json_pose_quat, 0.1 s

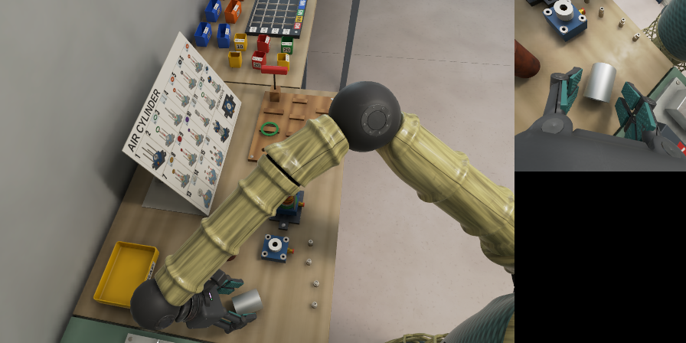R 613 118 50, -35 -46 -82, -79 61 0, 68. Base. Camera 403 275 921, 33 -46 -83, -86 -51 -7
{"arm": {"position": [0.613, 0.118, 0.050], "rotation": [0.271, 0.421, -0.855, 0.134], "gripper": 0.068}, "base": [0.000, 0.000, 0.000]}

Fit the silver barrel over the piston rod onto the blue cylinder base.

{"arm": {"position": [0.609, 0.111, 0.038], "rotation": [0.271, 0.420, -0.855, 0.134]}}
